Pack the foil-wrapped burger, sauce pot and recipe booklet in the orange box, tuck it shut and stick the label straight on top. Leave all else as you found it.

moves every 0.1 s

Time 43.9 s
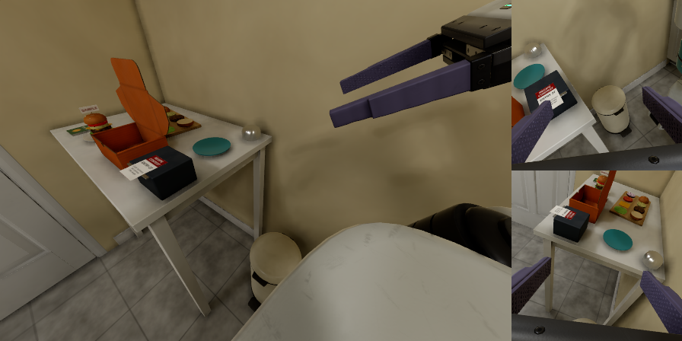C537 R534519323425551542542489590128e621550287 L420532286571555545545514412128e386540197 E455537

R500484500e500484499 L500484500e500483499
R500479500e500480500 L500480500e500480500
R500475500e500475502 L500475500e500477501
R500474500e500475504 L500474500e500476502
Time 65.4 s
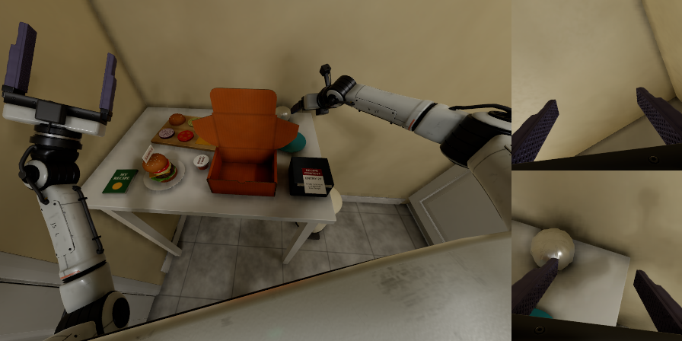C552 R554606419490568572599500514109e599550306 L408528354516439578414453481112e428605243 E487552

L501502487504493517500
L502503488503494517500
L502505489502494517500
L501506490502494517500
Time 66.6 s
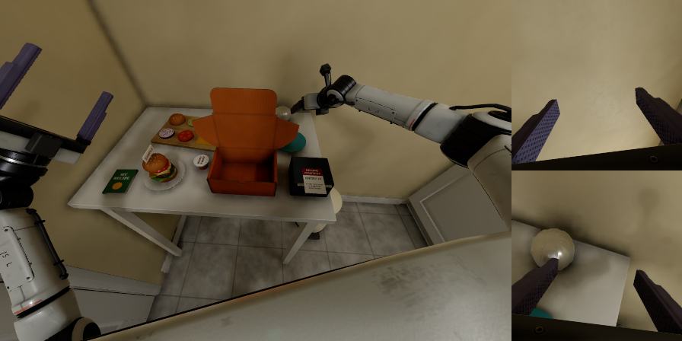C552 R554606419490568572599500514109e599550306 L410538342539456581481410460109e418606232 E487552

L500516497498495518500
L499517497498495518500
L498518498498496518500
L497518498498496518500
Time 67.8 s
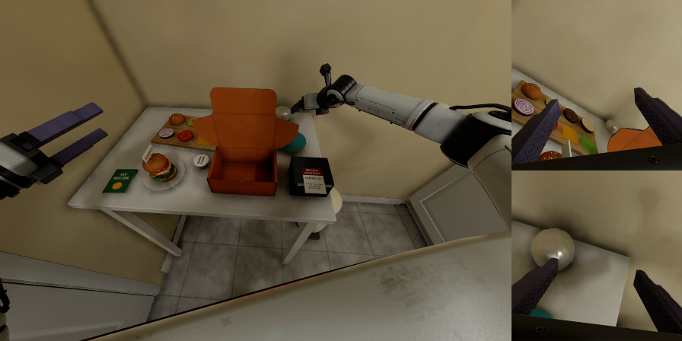C552 R554606419490568572599500514109e599550306 L404565340541504591560424476106e402601218 E487552

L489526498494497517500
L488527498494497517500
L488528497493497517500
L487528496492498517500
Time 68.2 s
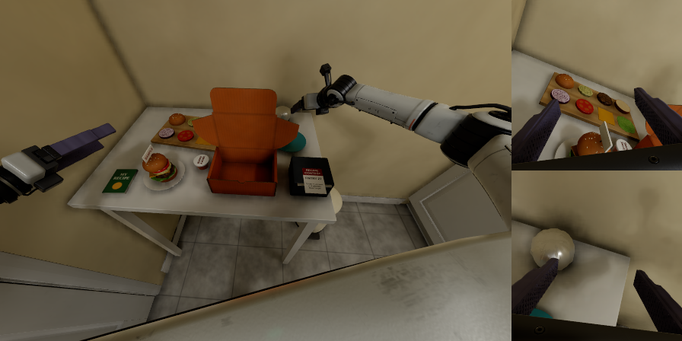C552 R554606419490568572599500514109e599550306 L399577339533522592579441486106e397597214 E487552

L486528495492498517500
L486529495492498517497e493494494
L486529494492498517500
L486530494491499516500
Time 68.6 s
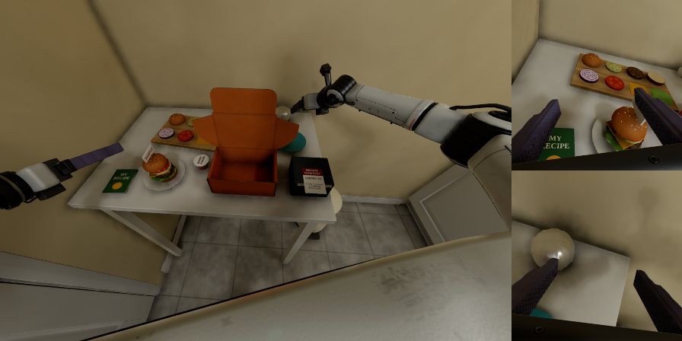C552 R555606419490568572599500514109e599550306 L393590337522540589592462494106e394595210 E487552

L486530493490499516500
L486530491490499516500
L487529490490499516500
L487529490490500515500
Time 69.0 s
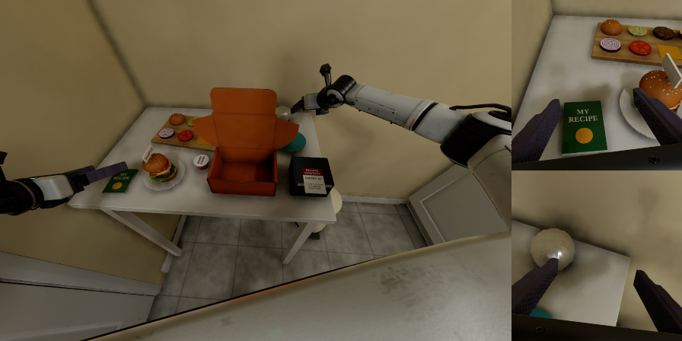C552 R554606419490568572599500514109e599550306 L387603333509557582599485499103e390591208 E487552

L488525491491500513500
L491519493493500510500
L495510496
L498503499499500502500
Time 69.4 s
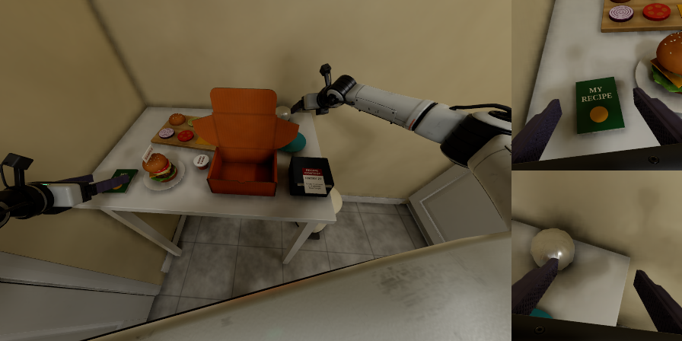C552 R554606419490568572599500514109e599550306 L383611330500565576600500500103e388589207 E487552

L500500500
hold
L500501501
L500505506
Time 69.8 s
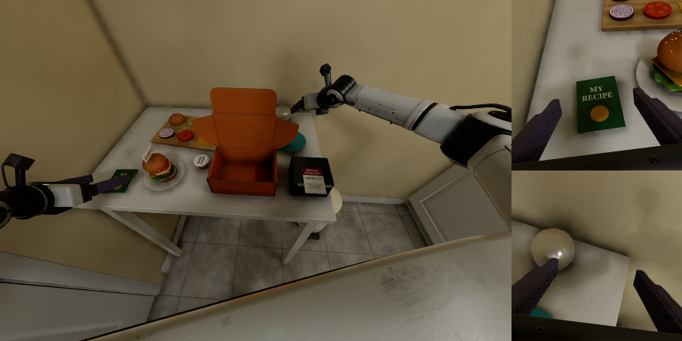C552 R554606419490568572599500514109e599550306 L383611330500566575600501500103e388589207 E487552

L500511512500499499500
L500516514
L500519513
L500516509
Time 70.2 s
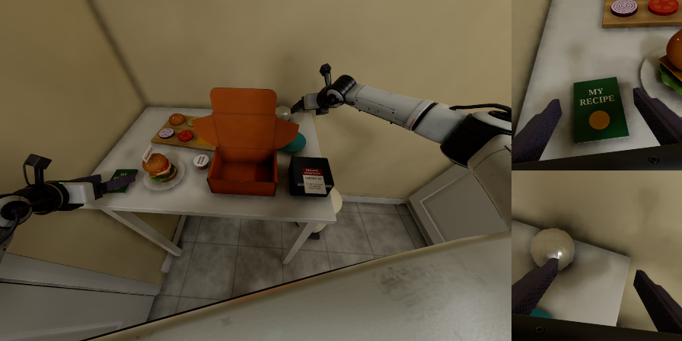C552 R554606419490568572599500514109e599550306 L383618335500566575600500501103e390592212 E487552

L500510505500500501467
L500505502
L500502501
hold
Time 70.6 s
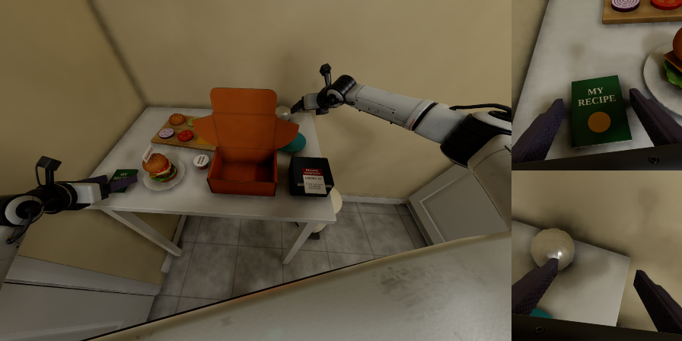C552 R554606419490568572599500514109e599550306 L383621337499566575600500501082e391593213 E487552

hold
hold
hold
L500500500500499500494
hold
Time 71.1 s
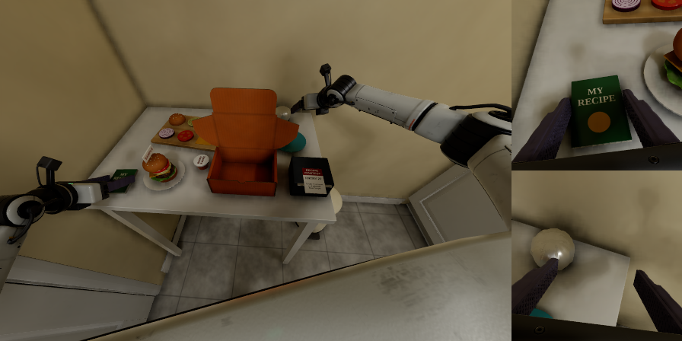C552 R554606419490568572599500514109e599550306 L383621337499566575600500501074e392593213 E487552

hold
R489497499500499500500 L500489500
R477494499501498500500 L502476500
R464495503502496501500 L506463500500501500500
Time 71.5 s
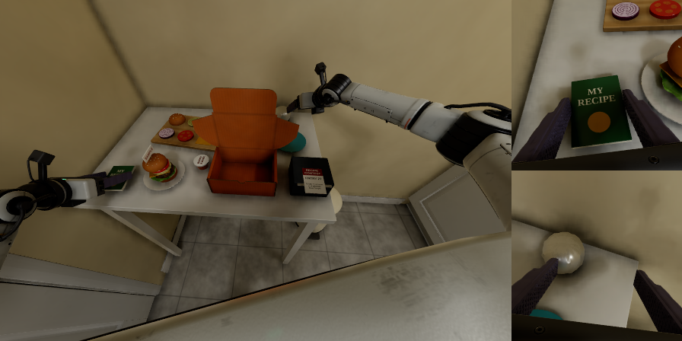C552 R548604419488568573599500516109e598550307 L384614337499566575600501501074e390592214 E487552

R458499507502495501500e476499513 L513455501
R463504510502496500500e474501512 L520452502499501499500
R474505511502497500500 L526454502498501499500
R487505507 L532458502e498493529
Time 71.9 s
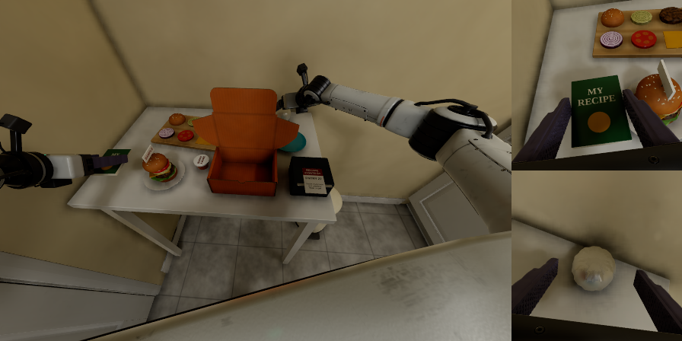C552 R534606423484566574598500521109e587551312 L393594337500567574600500500074e386587221 E487552

R497502502500499500500 L538464502499501500500e503495531
R500500500 L544472502499501500500e507497532
L548479502498501500500e510498533
L551487502e515501533
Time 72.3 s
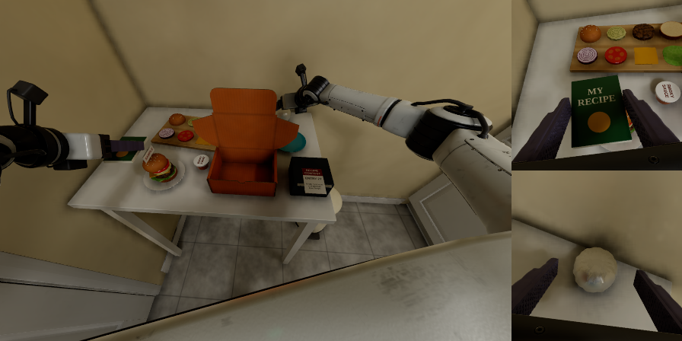C552 R534606423484566573598500522109e586551312 L413582338500569573600500499074e389586236 E487552

L552494501499502500500e519503531
L554500501499502500500e515500527
L554504502e507490525
L553507501499501499500e502484524
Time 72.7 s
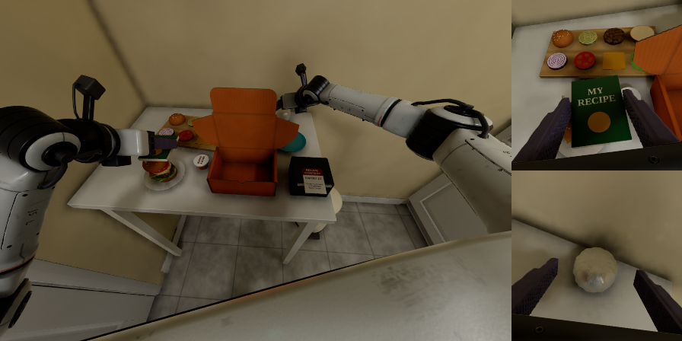C552 R534606423484566573598500522109e586551312 L436583339501570572600501498074e395584248 E487552

L553509501498502499500e504482526
L553511501e508482528
L553512501499502499500e511482529
L552512501e516481530
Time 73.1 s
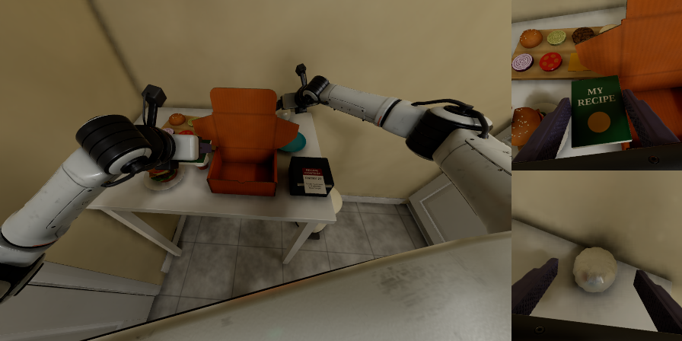C552 R534606423484566573598500522109e586551312 L459587340502571571600500496074e398577261 E487552

L552512501498501499500e519478532
L552511501e524476533
L553511502498502500500e528475532
L553509502e532472531
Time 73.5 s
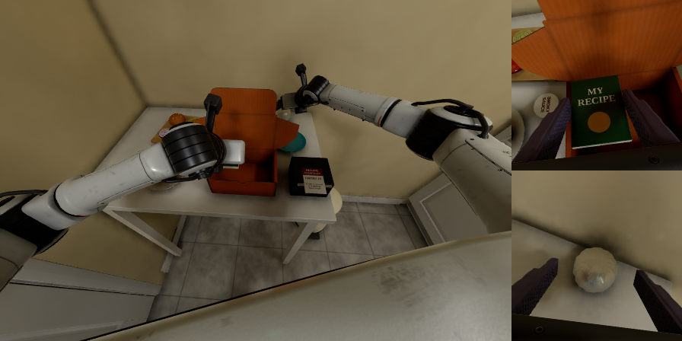C552 R534606423484566573598500522109e586551312 L482592341503572569600501495074e409567275 E487552

L551508501e534477526
L544506501499501499500e532480520
L533504501e526484514
L517501500
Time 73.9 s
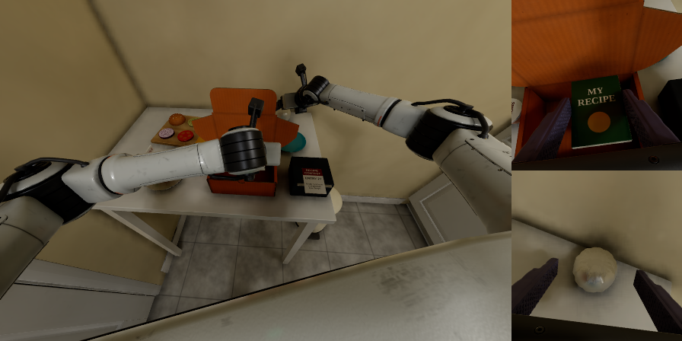C552 R534606423484566573598500522109e586551312 L499595341503573568600500495074e423557285 E487552

L506500500
hold
hold
L500511501
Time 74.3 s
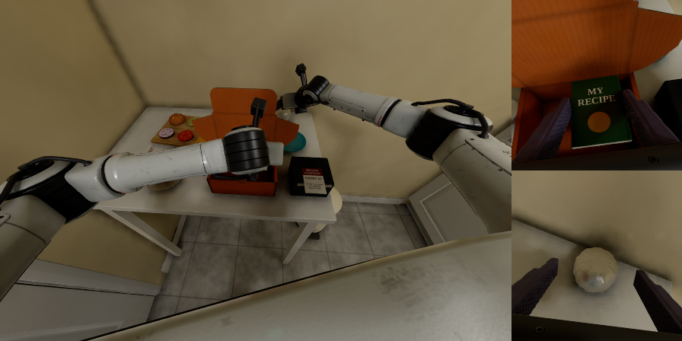C552 R534606423484566573598500522109e586551312 L500595341504573568600500494074e424557285 E487552

L500524502
L499535503
L500541504
L500539504
